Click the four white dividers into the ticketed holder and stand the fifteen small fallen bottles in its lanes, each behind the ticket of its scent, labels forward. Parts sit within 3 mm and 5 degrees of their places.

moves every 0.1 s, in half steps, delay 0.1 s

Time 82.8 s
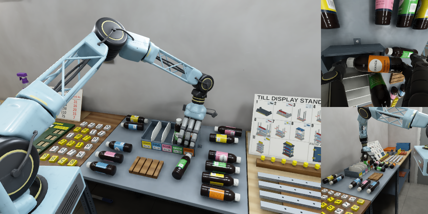C528 R528657462478596482467476409142t500415677i530602673m500580679r470602673e450531439

R500492500
R500466500i500496501r500498500
R500436500
R500404500r500498501
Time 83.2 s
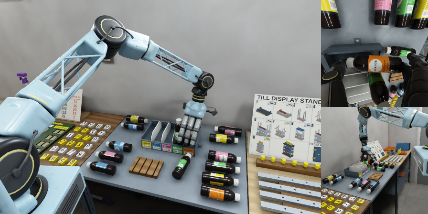C528 R528652462478596482467476409142t500415676i530596676m500580679r470598675e450530439

R498384501r500497501
R496372501e474438479
R494370502
R489372504
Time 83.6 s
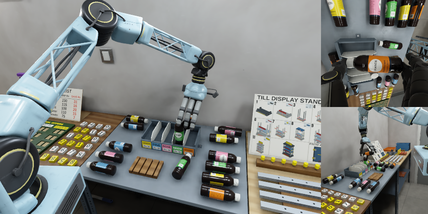C528 R528628462479596483466476409142t500415677i530594676m500580679r470594676e445517435

R479376507
R462386511
R441406520
R416446527498498501500
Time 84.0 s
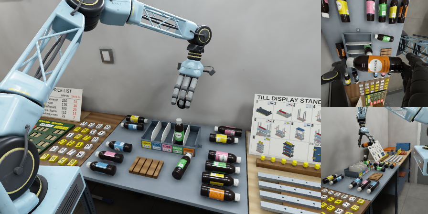C528 R521602464479596483466476409142t500415677i530594676m500580679r470594676e438503429

R397488533500492500500
R388526536501480497500
R389548534503466497500e415486504
R393562532507450496500
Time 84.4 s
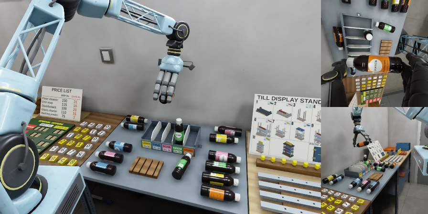C528 R499602471482597482476478406142t500415677i530594676m500580679r470594676e422495427

R395568532509440495500
R398570529511436494500
R400572528511434496500
R402576529512434498500
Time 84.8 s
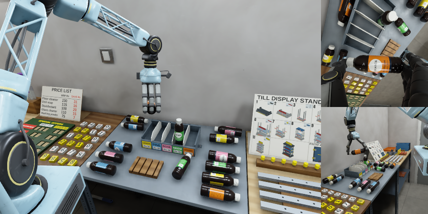C528 R477617478494598483519485403142t500415677i530594676m500580679r470594676e406492426

R404580529512434498500
R405580526513434500500
R407580525513436502500
R410580527512436504500
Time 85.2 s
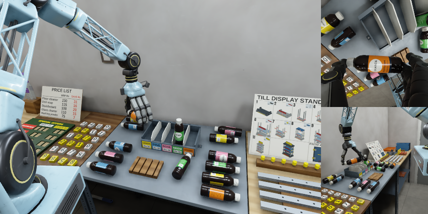C528 R457635484501600490564492423142t500415677i530594676m500580679r470594676e397492425

R412582526513436506500
R414584525511442507500
R419584523508452506500
R439574519506472504500
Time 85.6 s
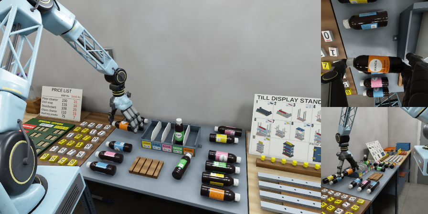C528 R437653490500600498591499459142t500415677i530594676m500580679r470594676e397495428

R460558512503490503500
R482532504
hold
hold
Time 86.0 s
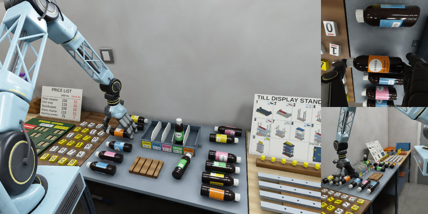C528 R430664492499600500595501468142t500415677i530594676m500580679r470594676e397501433

hold
hold
hold
R502508499
R502518499501498497500
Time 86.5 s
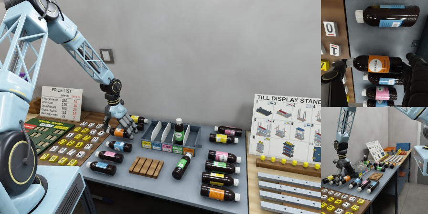C528 R430664492498600500595502467142t500415677i530594676m500580679r470594676e398501433

R500526500
R500526500
R499522498
R500514500
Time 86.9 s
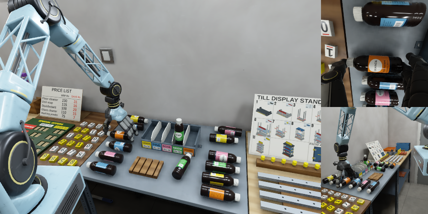C528 R430669492499600501595501468142t500415677i530594676m500580679r470594676e398504435

R500508500
R500506500
hold
hold
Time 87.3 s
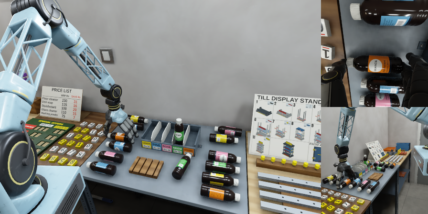C528 R430671492499600501595501468142t500415677i530594676m500580679r470594676e398506436

R500506500t500507502m500488503
Rt500499500m500499500
Rm500501500
R499504498
R499494498t500500501m500500501
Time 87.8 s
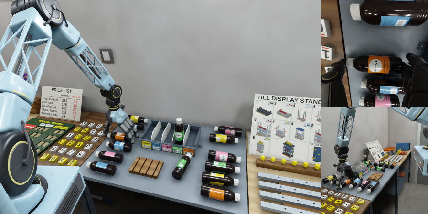C528 R430672492499600501595501468146t500413676i530594676m500582679r470594676e398506436

R500484500t500499501i500502499m500501501r500502499
R500472500t500496501i500504498m500505501r500504498
R500464500t500496500i500517491m500507500r500515492
R500458500i500520489m500505499r500517491
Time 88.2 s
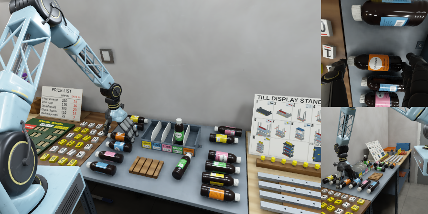C528 R430669492499600501595501468151t500410677i530596675m500585679r470596675e398504435

R501456497i500516490r500520487
R500452500i500515490r500516489
R500450500i500510492r500511491
R500448500i500508494r500507494
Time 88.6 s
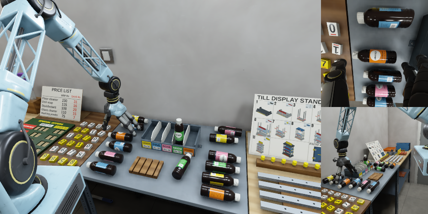C528 R430659492499600501595501468152t500408676i530616664m500590679r470617663e396498430

R500450500498498501500t500501500i500504496m500499500r500504497
R495456504496484499500t500505500i500502498m500495500r500503498
R487464506491468499500t500508499m500492499
R476480510487450498500t500510499m500490499
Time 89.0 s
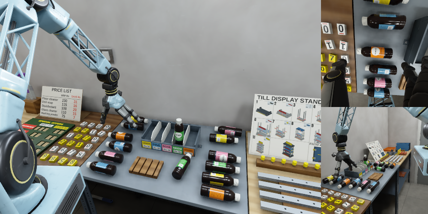C528 R430649492500600500596500473152t500410677i530624657m500588679r470625656e395492425

R466496512484436495500t500509499m500490499
R462512513485432493500t500509500m500490500
R460520514486432490500t500508500m500490500
R464524512488432489500t500507500m500489500
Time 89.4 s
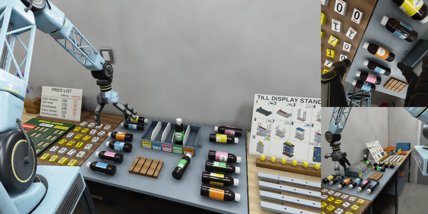C528 R423647494505599490599496516130t500421676i530624657m500575678r470624658e391494427

R466526512489432487500t500506499m500489500
R469530508491432486500t500506499m500489500
R470532506493434486500t500507499m500489500
R472532505495434485500t500508500m500488500
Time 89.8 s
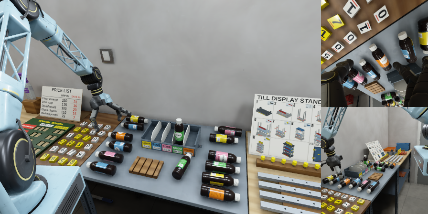C528 R416653497520597489577491563109t500429676i530624657m500562678r470624658e382500430

R473534503497436484500t500509500m500488500
R480534503499446485500t500509500m500488500
R485534501501460489500t500509500m500488500
R494522500500478494500t500509500m500488500
